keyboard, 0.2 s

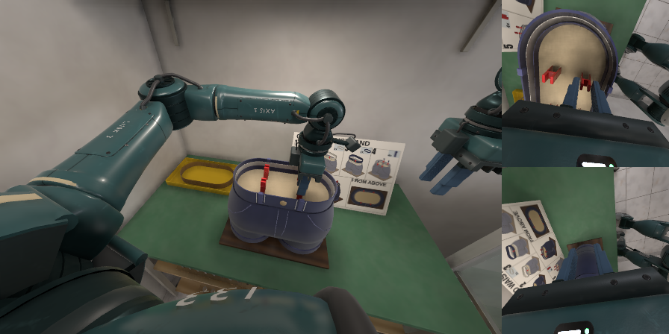R 388 253 251, -1 100 -1, -21 -1 -98, 32. L 136 328 309, 0 100 0, -22 0 -98, 23. Base. Head 25 40. Camera 609, 0 64 77, 100 0 0

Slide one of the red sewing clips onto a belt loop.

L> d1 f1 x22
